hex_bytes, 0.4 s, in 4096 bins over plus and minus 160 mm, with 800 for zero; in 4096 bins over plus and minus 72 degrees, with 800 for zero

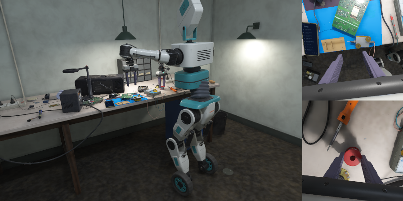R 96 531 2098, 0 100 0, -73 0 -68, 50. L -186 403 1703, 0 100 0, 86 0 51, 60. Base. Camera 566, -1 31 95, 100 4 0

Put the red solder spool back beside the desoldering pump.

80C7F75BD80180080DB03800800800800800800878800800800
